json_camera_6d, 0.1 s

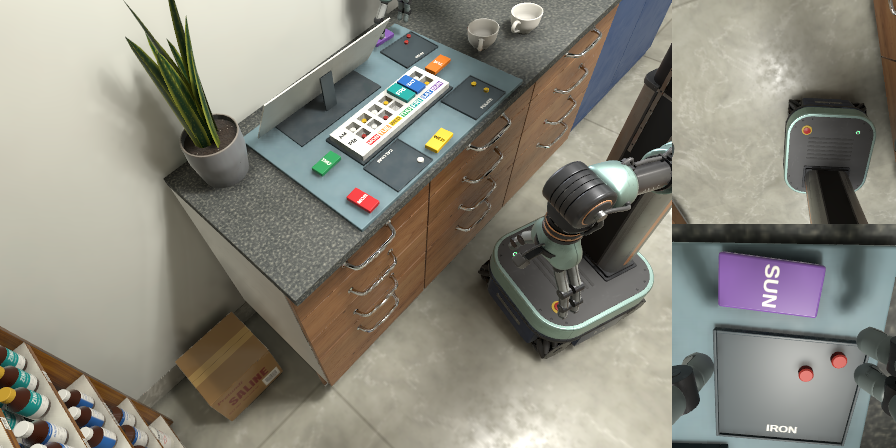R 166 -585 1400, 13 57 81, 66 -66 36, 83, tips 0 -50 145, 12 50 146, -12 50 146. L 365 91 849, 13 56 82, -41 -72 56, 126, tips 0 75 145, 12 -74 147, -12 -74 147. Base. Camera 918, -13 -56 -82
{"right": {"position": [0.166, -0.585, 1.400], "rotation": [-0.743, -0.486, 0.461, 0.657, -0.661, 0.363], "gripper": 0.083, "thumb": [0.000, -0.050, 0.145], "index": [0.012, 0.050, 0.146], "middle": [-0.012, 0.050, 0.146]}, "left": {"position": [0.365, 0.091, 0.849], "rotation": [-0.902, 0.410, -0.138, -0.413, -0.720, 0.558], "gripper": 0.126, "thumb": [0.000, 0.075, 0.145], "index": [0.012, -0.074, 0.147], "middle": [-0.012, -0.074, 0.147]}, "base": [0.000, 0.000, 0.000]}

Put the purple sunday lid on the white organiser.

{"right": {"position": [0.137, -0.596, 1.417], "rotation": [-0.633, -0.589, 0.502, 0.765, -0.579, 0.283], "gripper": 0.083, "thumb": [0.000, -0.051, 0.145], "index": [0.012, 0.049, 0.147], "middle": [-0.012, 0.050, 0.146]}, "left": {"position": [0.364, 0.092, 0.849], "rotation": [-0.901, 0.411, -0.137, -0.413, -0.721, 0.557], "gripper": 0.126, "thumb": [0.000, 0.075, 0.145], "index": [0.012, -0.074, 0.147], "middle": [-0.012, -0.074, 0.147]}, "base": [0.000, 0.000, 0.000]}
